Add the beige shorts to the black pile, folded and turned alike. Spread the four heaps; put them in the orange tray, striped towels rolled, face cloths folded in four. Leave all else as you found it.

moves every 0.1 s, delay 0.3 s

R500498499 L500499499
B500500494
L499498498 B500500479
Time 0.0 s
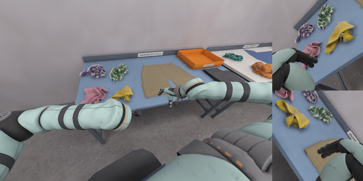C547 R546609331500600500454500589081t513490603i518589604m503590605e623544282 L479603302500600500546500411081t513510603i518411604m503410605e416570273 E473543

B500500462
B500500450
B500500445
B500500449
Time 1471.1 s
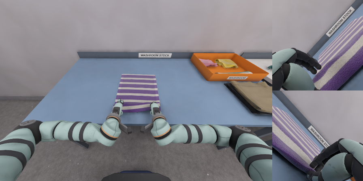C547 R523621325501585553502447585006t513530604i517548605m504548605e597595275 L477619324501585553498553415048t513491604i518431605m504431605e401590278 E500534

Lt500490500i500505500m500505500
L500499500t500497500i500505500m500505500
L500500501t500497500m500503500
Lt501494498i500505499m500503499
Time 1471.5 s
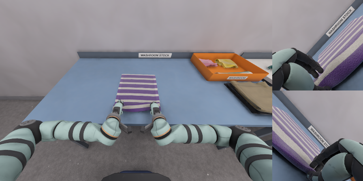C547 R523621325501585553502447585006t513530604i517548605m504548605e597595275 L477619324501585553498553415025t513480605i518443605m504442605e401590278 E500534

L500499500t502480492i499513495m500507497
L500499500t503472487i499519492m500510496
L500500500t502480491i499513494m500507497
L500500501t501485494i499510497m500505499
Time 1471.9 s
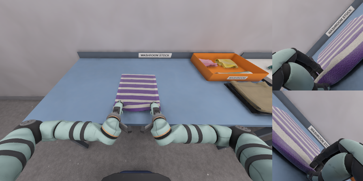C547 R523621325501585553502447585006t513530604i517548605m504548605e597595275 L477620325501585553498553415014t513475604i518448605m504447605e401590278 E500534

Lt501487495i498508497m500504499
L500500500t500490497i499507498m500503499
Lt500493498i500505499m500502500
Lt500496499i500503499m500501500
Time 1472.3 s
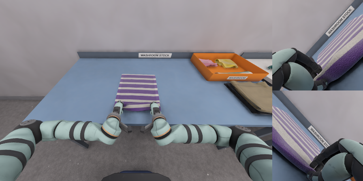C547 R523621325501585553502447585006t513530604i517548605m504548605e597595275 L477620326501585553498553415003t514468602i518453604m503451604e401590278 E500534

Lt500498500i500502500
Lt500499500
Lt500499500i500501500
Lt499500500i500501500m501500500
hold
Li501500500
Lt499500500
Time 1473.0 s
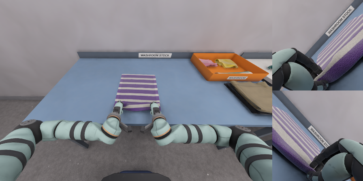C547 R523621325501585553502447585006t513530604i517548605m504548605e597595275 L477621326501585553498553415006t513470604i517452605m503451604e401590278 E500534

R500498500499500500500 L500498500499500500500
R500496502494500500500 L500496502494500500500
R500494503489500500500 L500494504490500500500i499500500e501488508
R500493504488500500500 L501493504488500501500e501486509
R500493504488500500500 L500493504487500501500e502487508
R500493504487500500500 L500493504487500500500t501500500m499500501e501487508
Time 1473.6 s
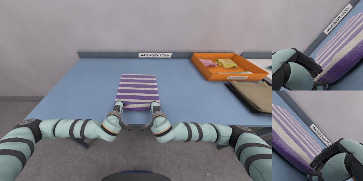C547 R523620326501588547502453588006t513530604i517548605m504548605e597594276 L477620326501588547498547412007t513471604i518452605m504451605e401589279 E500534

R500493504487500501500 L500493504488500500500e502487508
R500493504488500501500 L500493505488500500500
R500493505489500500500 L501493505488500500500
R500494506489500500500 L500494505489500501500t500499500
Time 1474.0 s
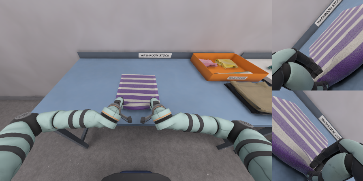C547 R523618327501596529502471596006t513530604i517547605m504548605e596591279 L477618328501596529498529404008t513472604i517452605m504450605e402583282 E500534

R500494505489500500500 L500494505489500501500
R500494505489500500500 L500494506489500500500
R500494506488500500500 L501495506488500500500
R501496508487500500500e495487510 L500495508487500500500
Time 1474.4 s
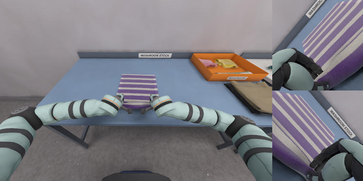C547 R523616329500599512502488599006t513530604i517547605m504548605e595587282 L477617330500599512498512401008t513472604i517452605m503450606e403578285 E500534

R501497510486500501500 L500496510486500500500
R500497510486500501500 L500497510486500500500
R500496509487500500500 L500497509488500500500
R500496505493500500500 L500497505493500500500
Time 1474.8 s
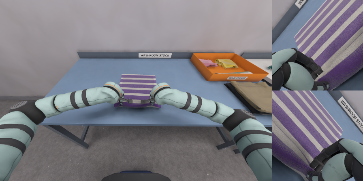C547 R523615332500600492502508600006t513530604i517547605m504548605e593582286 L477615333500600492498492400008t513472605i517451605m503450606e405574288 E500534

hold
R500498498
hold
hold
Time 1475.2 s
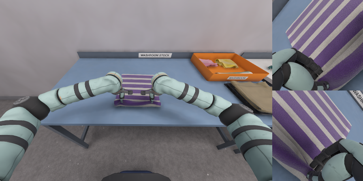C547 R523614335500597477502523597006t513530604i517547605m504548605e590578289 L477614336500597477498477403008t513472605i517451605m503450606e409570291 E500534

R500499500499500500500 L500499500499500500500
R500500504494500500500 L501500504495500500500
R500500508490500500500 L501501508490500500500
R500501509488500501500 L500501510488500500500
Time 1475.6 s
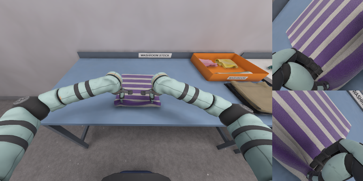C547 R523614335500597477502523597006t513530604i517547605m504548605e590578289 L477614336500597478498478403008t513472605i517451605m503450606e409570291 E500534

R500501510489500501500 L500501510488500501500
R500502508491500500500 L500501508490500501500
R501502507493500500500 L500501507493500500500
R501502506494500500500 L500503506494500500500
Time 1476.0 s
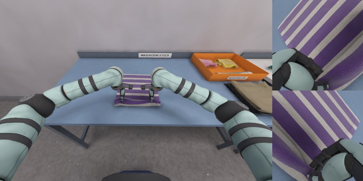C547 R523615338499593462501538593006t513530604i517547605m504548605e586576291 L477615339500593463498463407008t513472605i517451605m503450606e413569293 E500534

R500503506494500500500 L500503506494500500500
R500503507495500500500 L500503507495500500500
R500503506496500500500 L500503507496500500500
R500502503 L500502503
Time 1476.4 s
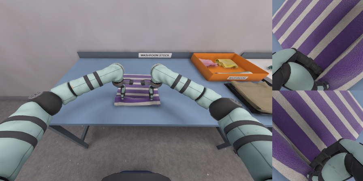C547 R523617341499588452501548588006t513530604i517547605m504548605e581575293 L477617343499587451498451413008t513472605i517451605m503450606e419569295 E500534

hold
hold
hold
R501499501499500500500 L500499501499500500500
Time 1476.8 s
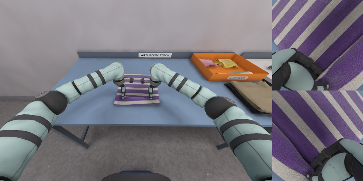C547 R523618344499585447501553585006t513530604i517547605m504548605e577575295 L478618345499585447498447415008t513472605i517451605m503450606e423569296 E500534

R501500503498500500500 L500499503498500500500
R500500504498500500500 L500500504498500500500
R500499504498500500500 L500500504
R500499503 L500499502499500500500
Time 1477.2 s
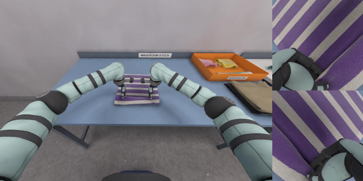C547 R523618344499584446501554584006t513530604i517547605m504548605e577575295 L478619346499584446498446416008t513472605i517451605m503450606e424569297 E500534

R500499503 L500498501
R500499503 L500498502
R500499502 L500499502
hold
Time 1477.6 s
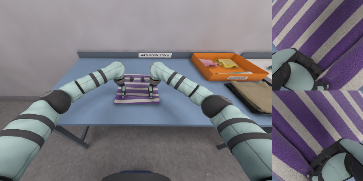C547 R523619346499583444501556583006t513530604i517547605m504548605e574574296 L478619347499583444498444417008t513472605i517451605m503450606e426569297 E500534

hold
R500498499
hold
Rt500500501i500501500
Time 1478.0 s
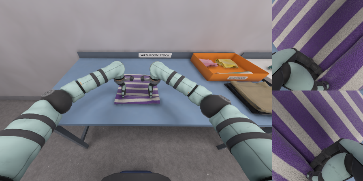C547 R523619348499583444501556583006t513530604i517547605m504548605e573574296 L478619348499583444498444417008t513472605i517451605m503450606e427569297 E500534

R500498499503500500500t500495501i500506501m499505501
R500497499506500500500t500486501i500515501m499515501
R500496498507500500500t500480500i500521500m500518500
R501496498507500500500t500483499m500516499
R500496499508500500500t500489499m500511499
R500495500510500500500
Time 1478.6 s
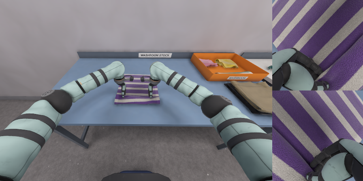C547 R523619348499585448501552585015t513526605i517553606m503553606e574574295 L478619348499583444498444417008t513472605i517451605m503450606e427569297 E500534

R500494499512501500500m500503500
R500492498513501500500
R500491497514500499500
R500491496515500499500
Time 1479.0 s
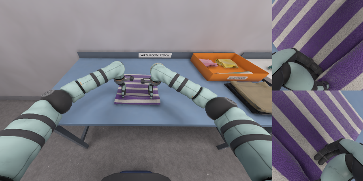C547 R523618348499591460501540591048t513509604i517570605m503569605e579575294 L478619348499583444498444417008t513472605i517451605m503450606e427569297 E500534

R500490495513500500500
R500489494511500500500
R500489494510500500500
R500490493510500500500
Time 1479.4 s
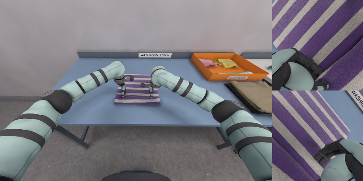C547 R523615348500598481502519598049t513508604i517570605m503570605e585577291 L478619348499583444498444417008t513472605i517451605m503450606e427569297 E500534

R500492490512500499500
R499494487514500499500
R499495486514500500500
R499496485514500500500
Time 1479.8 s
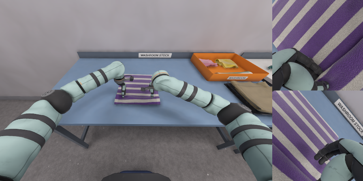C547 R523611347500600497502503600049t513508604i517570605m503570605e589578289 L478619348499583444498444417008t513472605i517451605m503450606e427569297 E500534

R500498488514500499500
R500500491513500499500
R499502492513500500500
R499504492514500500500
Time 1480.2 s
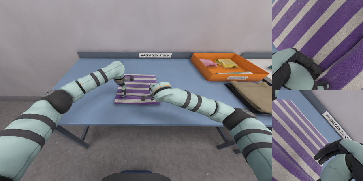C547 R523609342500598519502481598049t513508604i517570605m503570605e593582286 L478619348499583444498444417008t513472605i517451605m503450606e427569298 E500534

R500509491516500499500
R500512491516500499500
R499508494510500500500
R499502497
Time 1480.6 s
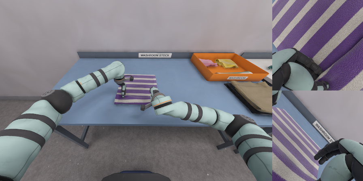C547 R523610339501592539502461592050t513508604i517570605m503570605e595587281 L478619348499583444498444417008t513472605i517451605m503450606e427569298 E500534

hold
hold
R500502499
R500505498
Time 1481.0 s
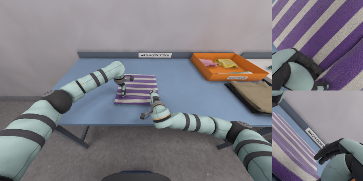C547 R523614337501585553502447585050t513508604i517570605m503570605e596592278 L477619349499583444498444417008t513472605i517451605m503450606e427569298 E500534

R500506498
R500507499
R500507499
R500505499
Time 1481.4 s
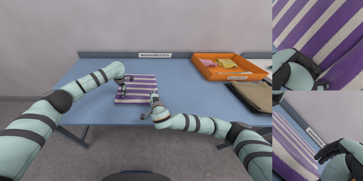C547 R523615337501585553502447585050t513508604i517570605m503570605e596592278 L478619349499583444498444417008t513472605i517451605m503450606e427569298 E500534

R499502499
hold
hold
hold
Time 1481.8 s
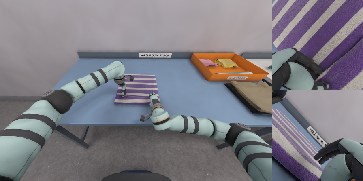C547 R523619337501585553502447585050t513508604i517570605m503570605e596593277 L478619349499583444498444417008t513472605i517451605m503450606e427569298 E500534

R500499500t500506500i500494500m500494500
Rt500512500i500489500m500489500
R500499501t500513500i500488500m500488500
R500499501t500511500i500488500m500488500
R500500501t500508500i500496500m500495500
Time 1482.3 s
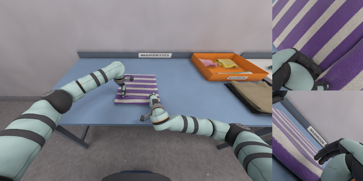C547 R523619337501585553502447585045t513511604i517567605m503568605e595594277 L478619349499583444498444417008t513472605i517451605m503450606e427569298 E500534

Rt500503500i500495500m500495500e500495503
R500499500t500503500
R500499501t501511496i500491497m500495498
R500500501t503525490i499483494m500491496
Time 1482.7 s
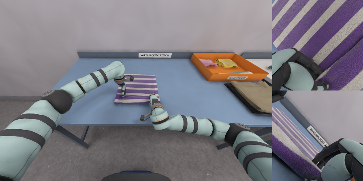C547 R523620338501585553502447585021t513523605i517556605m503556605e595593277 L478619349499583444498444417008t513472605i517451605m503450606e427569298 E500534

R499500501t503527488i499482493m501490496
R499500501t502519492i500487495m501493497
R500499501t502516494i501489496m500495499
R500499501t502512496i501491497m500496499
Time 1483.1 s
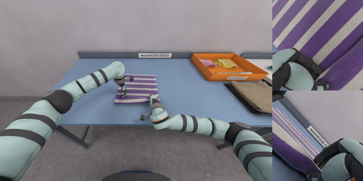C547 R523620339501585553502447585008t513530603i517550604m503551604e595592278 L478620349499583444498444417008t513472605i517451605m503450606e428569298 E500534

R500500501t501509497i499493498m500497499 L500498499
Rt500506499i499495499m500497500
Rt500504499i499496499m500498500
Rt500502500i500497500
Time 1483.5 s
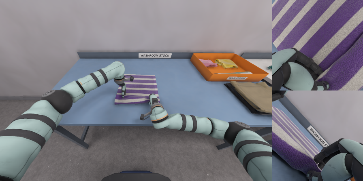C547 R523620340501585553502447585008t514530603i518550604m504550604e595592278 L478620349499583444498444417008t513472605i517451605m503450606e428569298 E500534

hold
Rt500502500i500498500m500499500
Rt500502500
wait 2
Rt500502500i500499500 L500497499503500500500t500501500i500498500m500499500
L500497499506500500500t499509500i501490501m500491500
L499497499507500500500t500517500i501482501m500484500
L499496499507500500500t500518500i500481500m500484500
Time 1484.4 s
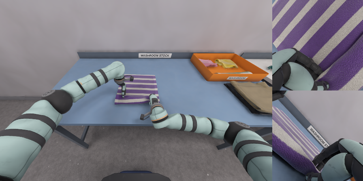C547 R523621340501585553502447585012t513526605i517550605m504550605e595592278 L478619349499583444498444417008t513472605i517451605m503450606e428569298 E500534

Rm500498500 L500496499509500500500m500486500
L500495500511500500500
L500493499512500499500
L499492498513500499500
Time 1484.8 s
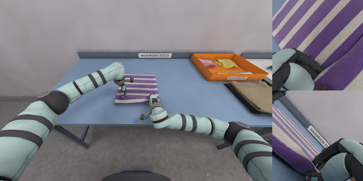C547 R523620340501585553502447585012t513526605i517550606m504550605e595592278 L478619349499588453498453412035t513485605i518436606m503437606e424569297 E500534

Ri500498499 L499492497514500500500
L500491496514500500500
L500490495513500499500
L500490494511500500500
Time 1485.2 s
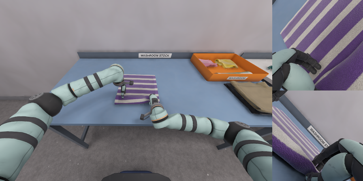C547 R523620340501585553502447585012t513526605i517550606m504550606e595592278 L478617350500595470498470405049t513491605i517430605m503430606e417570295 E500534

Ri500498500 L500489494510500500500
L500490493510500500500
L499492490512500500500
L499494487513500500500
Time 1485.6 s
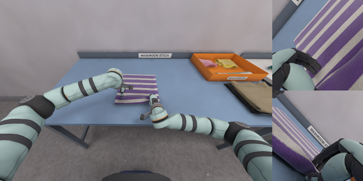C547 R523620340501585553502447585012t513526605i518550605m504550606e595592278 L478613349500599490498490401049t513492605i517430605m503429606e412570293 E500534

Rt500503499 L500495486514500499500
L500496487514500499500
L500498489514500500500
L500501491514500500500
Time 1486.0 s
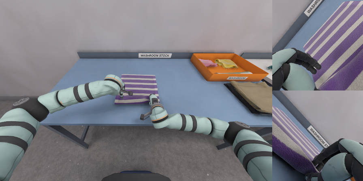C547 R523620340501585553502447585012t513526605i518550606m504550606e595592278 L477610345500600508498508400049t513492605i517430605m503429606e407572290 E500534

L500503492513500500500
L500504493514500500500
L500508492515499500500e498515492
L500512491516500499500e498516491
